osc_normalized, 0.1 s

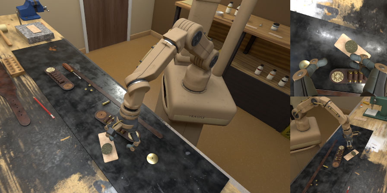R 378 -295 58, 21 -16 -96, -46 -89 5, 46, tips 0 -31 108, 10 30 109, -10 30 109. Camera 714 -256 583, -74 5 -67, -3 99 11

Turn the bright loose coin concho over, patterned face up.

[0.011, 0.079, 0.008, 0.009, 0.033, 0.104, 0.13, 0.000, 0.000, 0.000, 0.000, 0.000, 0.000, 0.000, 0.000, 0.000]
